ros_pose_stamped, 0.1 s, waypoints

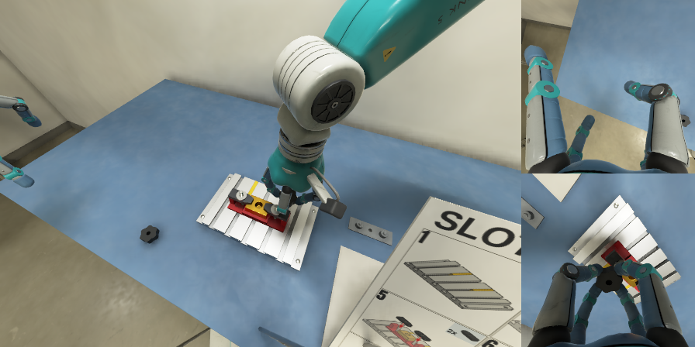R 329 -80 103, 0 0 -100, 49 87 0, 27, tips 0 -19 122, 20 0 122, 0 21 122, -20 0 122. L 428 372 214, 48 11 -87, 45 -88 14, 61, tips 0 37 123, 92 0 112, 0 -37 123, -96 0 109. Base. Head -6 52. Camera 151 -8 411, 61 -6 -79, -10 -99 0
right_pose: {position: {x: 0.3288, y: -0.0796, z: 0.1035}, orientation: {x: -0.251, y: -0.968, z: -0.001, w: 0.002}}
right_gripper: {position: 0.0273}
right_thumb: {thumb_x: 0.0000, thumb_y: -0.0192, thumb_z: 0.1222}
right_index: {index_x: 0.0205, index_y: 0.0000, index_z: 0.1224}
right_middle: {middle_x: 0.0000, middle_y: 0.0215, middle_z: 0.1223}
right_ring: {ring_x: -0.0200, ring_y: 0.0000, ring_z: 0.1220}
left_pose: {position: {x: 0.4282, y: 0.3717, z: 0.2143}, orientation: {x: 0.936, y: 0.243, z: 0.256, w: 0.008}}
left_gripper: {position: 0.0611}
left_thumb: {thumb_x: 0.0000, thumb_y: 0.0371, thumb_z: 0.1228}
left_index: {index_x: 0.0922, index_y: 0.0000, index_z: 0.1121}
left_middle: {middle_x: 0.0000, middle_y: -0.0374, middle_z: 0.1233}
left_ring: {ring_x: -0.0957, ring_y: 0.0000, ring_z: 0.1091}
base: {forward: 0.0000, left: 0.0000, turn_left: 0.000}
head: {pan: -0.103, tilt: 0.908}

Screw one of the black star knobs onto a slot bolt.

right_pose: {position: {x: 0.3265, y: -0.0602, z: 0.1042}, orientation: {x: -0.148, y: -0.989, z: 0.000, w: 0.002}}
right_gripper: {position: 0.0129}
right_thumb: {thumb_x: 0.0000, thumb_y: -0.0056, thumb_z: 0.1155}
right_index: {index_x: -0.0005, index_y: 0.0020, index_z: 0.1114}
right_middle: {middle_x: 0.0000, middle_y: -0.0005, middle_z: 0.1112}
right_ring: {ring_x: 0.0000, ring_y: 0.0020, ring_z: 0.1120}
left_pose: {position: {x: 0.4286, y: 0.3718, z: 0.2142}, orientation: {x: 0.935, y: 0.245, z: 0.256, w: 0.009}}
left_gripper: {position: 0.0620}
left_thumb: {thumb_x: 0.0000, thumb_y: 0.0373, thumb_z: 0.1229}
left_index: {index_x: 0.0955, index_y: 0.0000, index_z: 0.1089}
left_middle: {middle_x: 0.0000, middle_y: -0.0381, middle_z: 0.1234}
left_ring: {ring_x: -0.0958, ring_y: 0.0000, ring_z: 0.1091}
head: {pan: -0.106, tilt: 0.896}
